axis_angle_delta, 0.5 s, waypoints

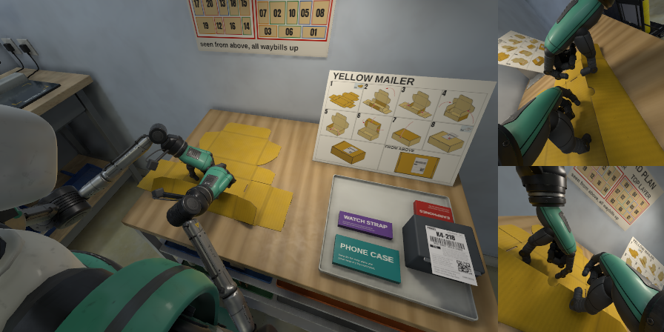R 471 -45 832, 44 0 -90, 90 -3 43, 14, tips 20 28 106, 17 70 107, 6 43 74, -10 40 66, -21 39 60. L 497 36 793, 3 -2 -100, -16 99 -2, 41, tips 11 -10 120, 15 -89 122, 6 -43 75, -10 -40 66, -22 -39 59. Base. Camera 101 -327 1392, 61 30 -73, 35 -93 -9

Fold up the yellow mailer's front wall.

right position: 0.2 -0.4 -1.5; rotation: -0.86 0.27 0.43 1.1; gripper: 2.3; thumb: -0.5 -1.1 -0.1; index: 0.0 0.0 0.0; middle: 0.0 0.0 0.0; ring: 0.0 0.0 -0.1; little: 0.0 0.0 0.0
left position: -0.2 0.2 -1.9; rotation: 0.69 0.69 -0.23 1.9; gripper: 3.9; thumb: 0.0 0.1 0.1; index: 0.3 0.5 0.1; middle: 0.0 0.0 0.0; ring: 0.0 0.0 0.0; little: 0.0 0.0 0.0
base: 0.0 0.0 0.0
